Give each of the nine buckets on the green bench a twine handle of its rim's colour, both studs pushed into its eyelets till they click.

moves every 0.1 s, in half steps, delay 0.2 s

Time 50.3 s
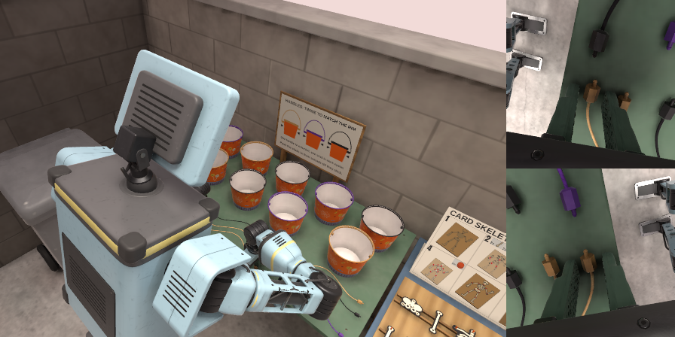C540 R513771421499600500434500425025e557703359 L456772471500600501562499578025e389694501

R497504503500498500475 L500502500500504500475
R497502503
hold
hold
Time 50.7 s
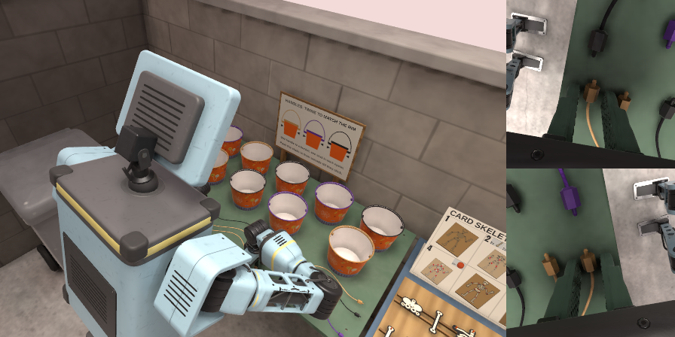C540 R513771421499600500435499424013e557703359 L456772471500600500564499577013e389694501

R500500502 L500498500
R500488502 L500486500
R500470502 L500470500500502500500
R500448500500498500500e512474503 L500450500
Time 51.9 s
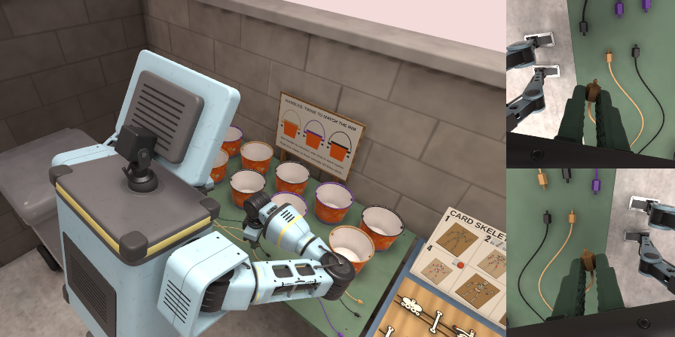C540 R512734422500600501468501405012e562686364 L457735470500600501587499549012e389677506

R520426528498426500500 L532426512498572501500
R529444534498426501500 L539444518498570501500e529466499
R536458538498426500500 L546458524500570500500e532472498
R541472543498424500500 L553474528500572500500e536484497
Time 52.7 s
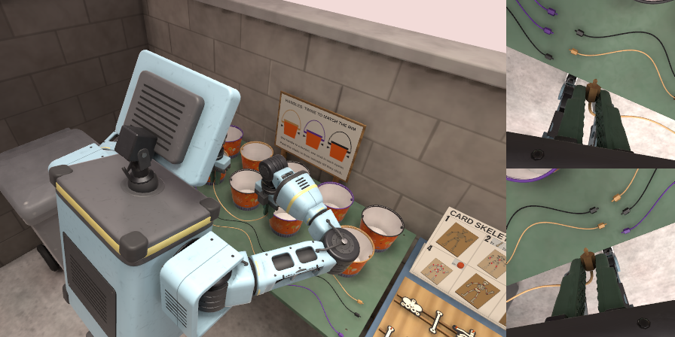C540 R524710437499600499571500429012e563670372 L474710478500600500586500448012e402662506

R546500549500424498500 L556500531500572498500
R544500546500424498500 L555500528500572498500e545494486
R541500543498424500500 L555500526500572500500e543492486
R539502543498424500500 L553502526500570498500e543496484
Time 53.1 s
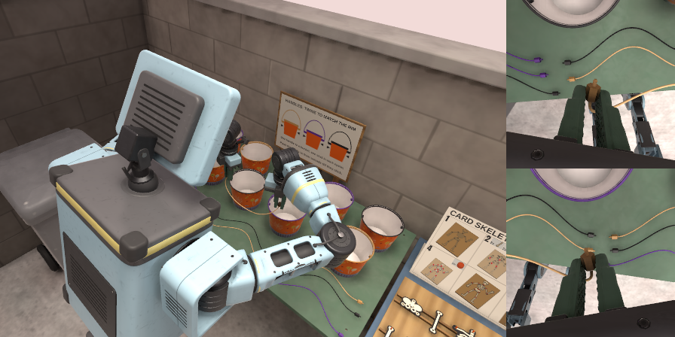C540 R534709447499600500598501478012e561669376 L487710484500600500547500412013e411662504

R539504543500424500500 L552506523500570498500e541500484
R536502544500424498500 L550502523500572498500
R533506541500426498500 L548504522500572500500
R530504536500432500500 L547504520500566498500
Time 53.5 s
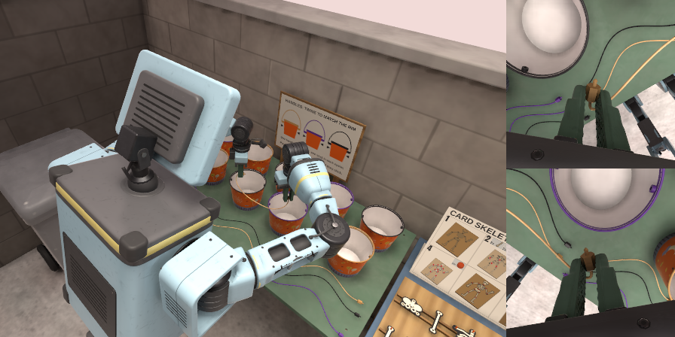C540 R543710458500600499591501541012e557667384 L500711490500600499489499401013e423661499

R529502532500440500500 L541504517500558498500
R522502526500452500500 L532504514500546498500
R514502518500464500500e490490514 L522502510500532498500
R506502510500480500500 L511502505500518500500
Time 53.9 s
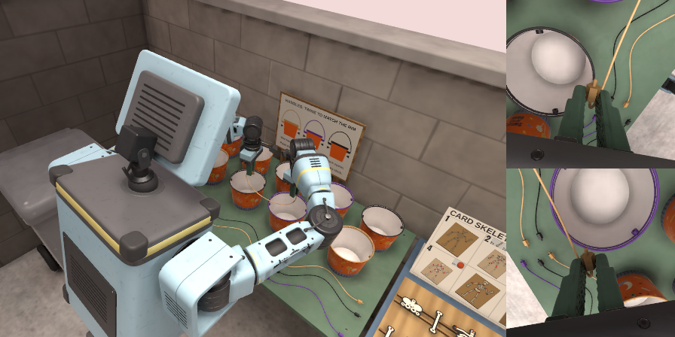C540 R549710464500600499568501574012e555666388 L508711494500600499451499413013e430662496

hold
hold
R500500500
hold
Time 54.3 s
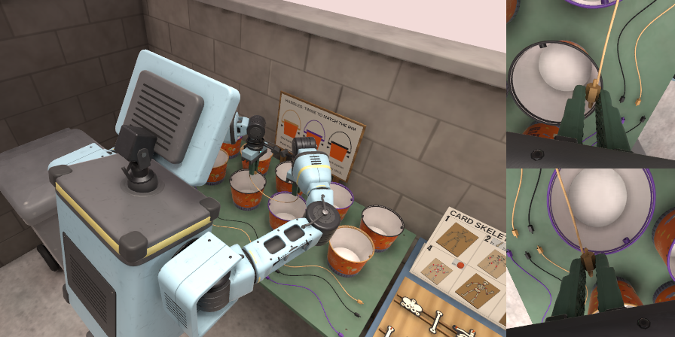C540 R550711466500600500558501582012e553665390 L510712495500600499442499419013e433662494

hold
hold
hold
hold
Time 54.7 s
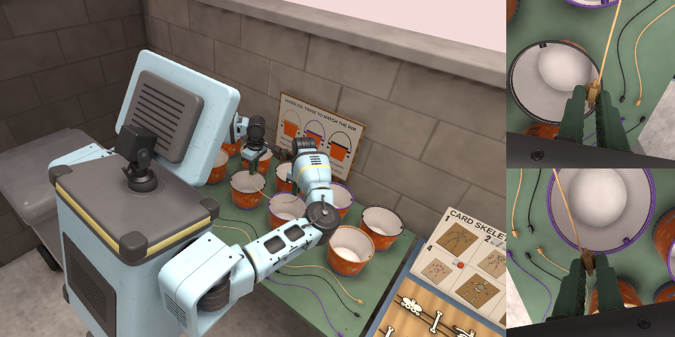C540 R550711466500600500558501581012e553665390 L510712495500600500442499419013e433662494

hold
hold
hold
hold
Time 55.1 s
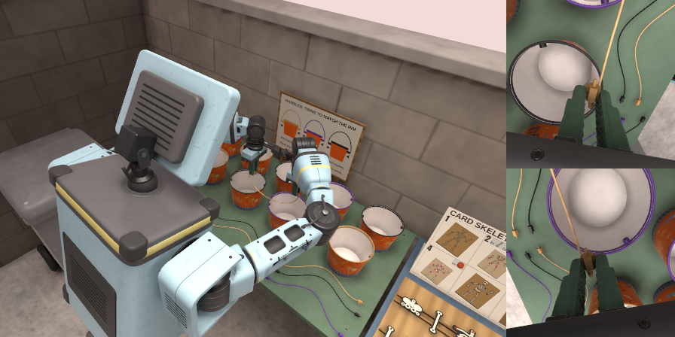C540 R550711466500600500558501581012e553665390 L510712495500600500442500419013e433662494

B502501501
B510504507
B522508514
B534513522
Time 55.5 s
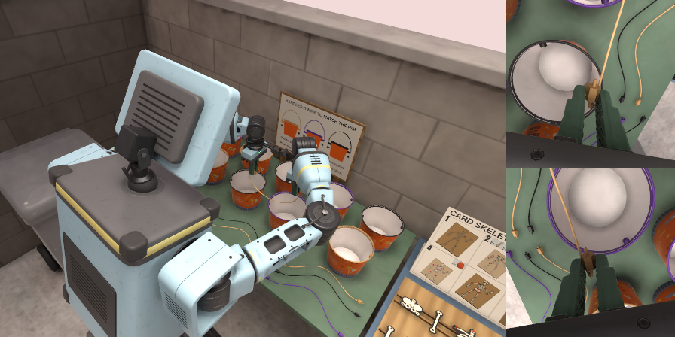C540 R550710468500600500557500582012e554665393 L509711496500600500442500418013e432662495

B543517528
B551520534
B556523537
B558524538
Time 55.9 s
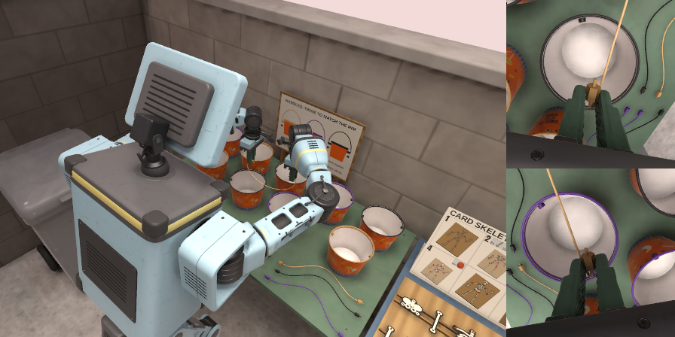C540 R548711496500600500551501586012e558665421 L505712521500600500449500414013e429662513

B558524538
B556522537
B550520534
B543517529
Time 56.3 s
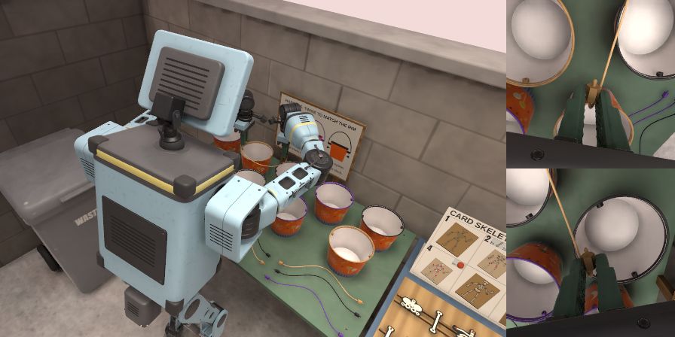C540 R542711530500600499542501591012e560665451 L497712551500600499458499409013e423662532

B533513522
B522508514
L500496494502500500500 B510504507
hold
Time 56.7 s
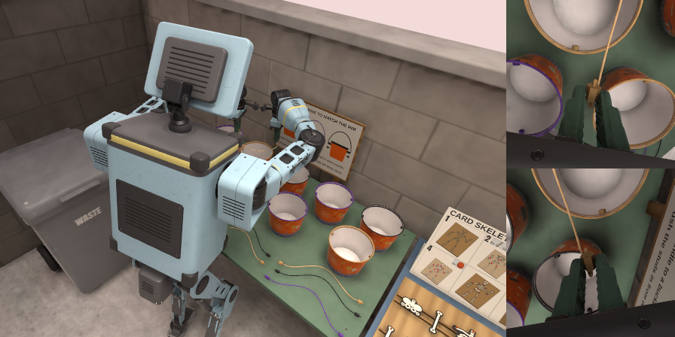C540 R535711558500600499534501594012e559665485 L488712575500600499466499406013e415662552

hold
hold
L501502502
hold
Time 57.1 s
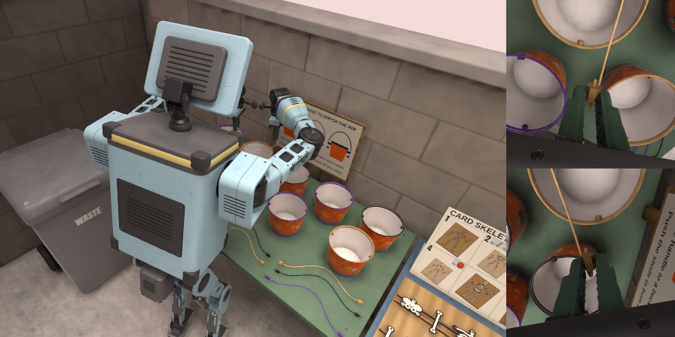C540 R534710558500600500534500594012e558665486 L488711574500600500466500406013e414662553

hold
hold
hold
hold
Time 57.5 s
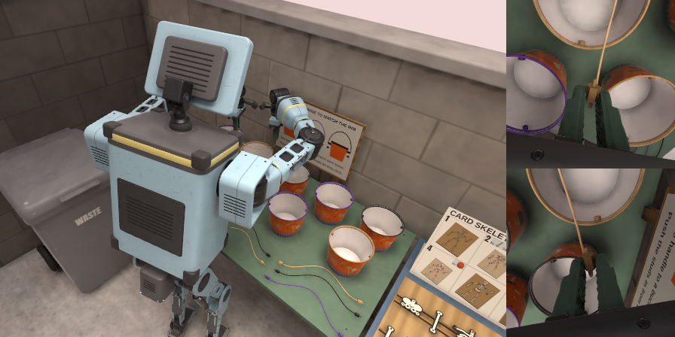C540 R534711558500600499534501594012e559665486 L488711575500600500466500406013e414662553

hold
hold
hold
hold
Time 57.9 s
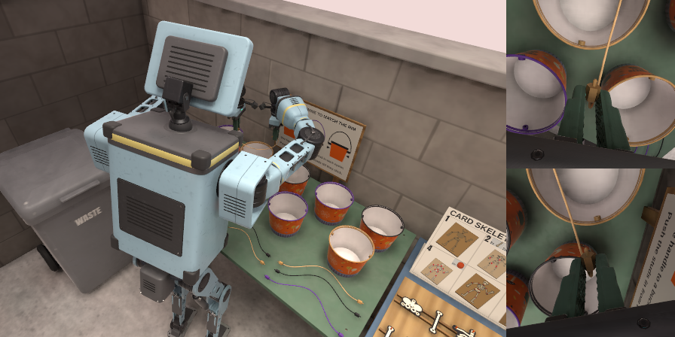C540 R534711558500600499534501594012e559665486 L488711575500600500466500406013e414662553

hold
hold
R506520500 L499520504
R510544500 L499542506
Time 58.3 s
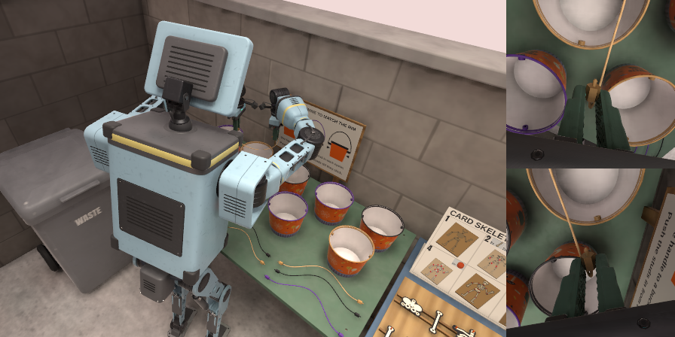C540 R534711558500600499533501594012e558665486 L488711575500600500466500406013e414662553

R516568502500498500500 L498566510500498500500
R520578503 L499578514
R520584503 L499582512500498500500
R514578503 L500578508
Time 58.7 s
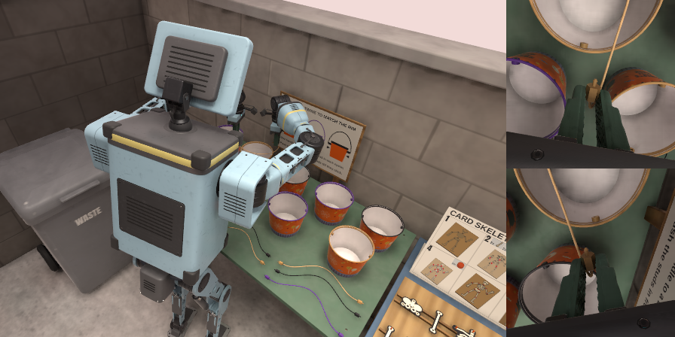C540 R538724559500600499533501595012e559672485 L487724577500600500467500406013e414669552

R507568504502498499500 L503568505500498498500
R501556504 L503558503e505522495
R499542504 L504542501
R499530504 L502528500
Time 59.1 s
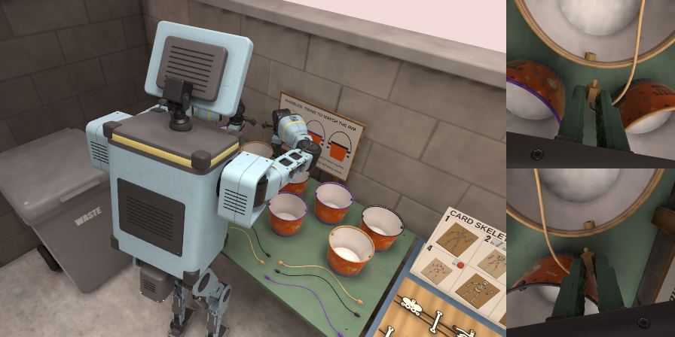C540 R539739559500600500532500595012e558679485 L488739578500600500468500405013e416676551

R500516502 L502514500
L500506500
hold
hold
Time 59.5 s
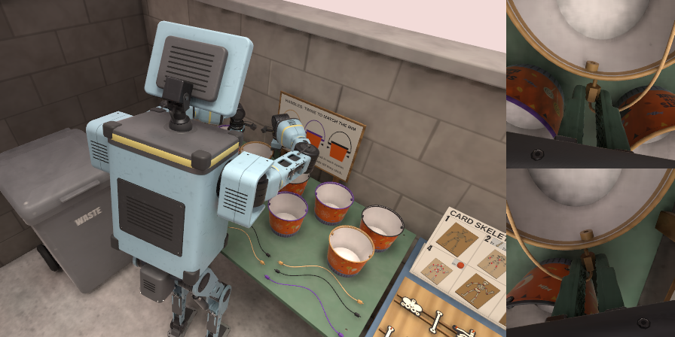C540 R539743560500600500532500595012e557681485 L488743578500600500468500405013e417678551

R499500504 L503498505
R496500509498500501500 L506496510500500502500
R492498508 L511498507
R490498506 L511500499
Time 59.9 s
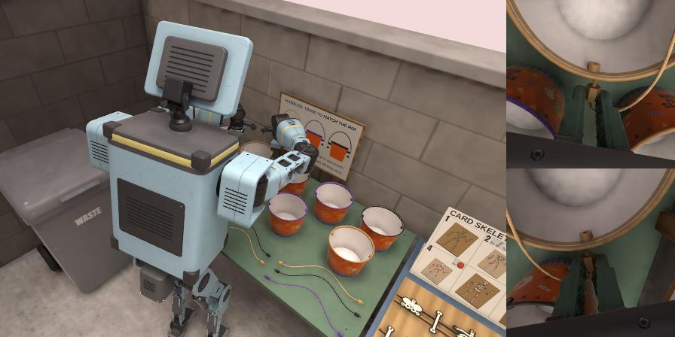C540 R539743561500600500532500595012e555681486 L489743579500600500468500405013e418678550

R491500504 L507502496
R496502501 L502502499
R498504501e502494500 L504502499
R498504501e502494500 L504502499
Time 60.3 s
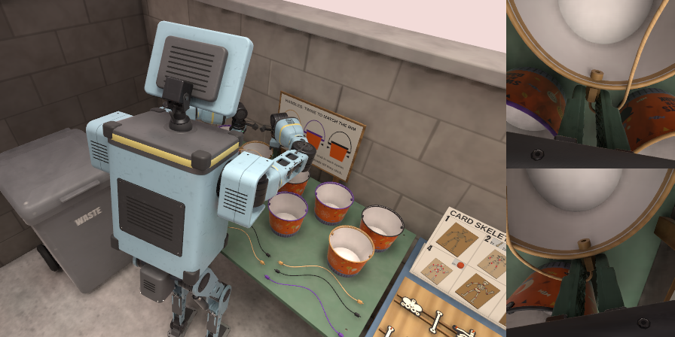C540 R538743562500600499532501595012e554681487 L490743579499600500468500405013e420678549

hold
hold
L502502499
hold
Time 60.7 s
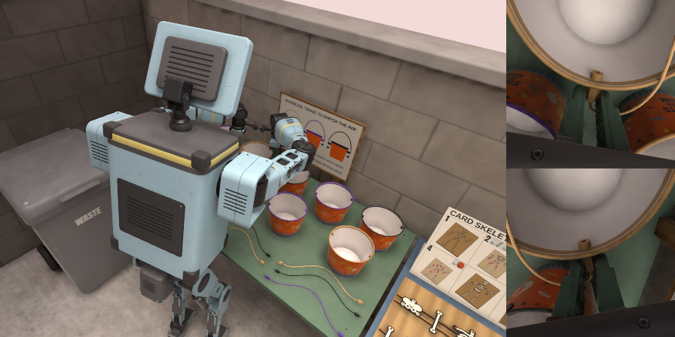C540 R538743562500600499532501595012e554680487 L490744579499600500468500405013e420678549

hold
R491502502 L509500496500500500500
R486500505 L514500495
R482500506 L518500494500500500500
R480500507 L518500492
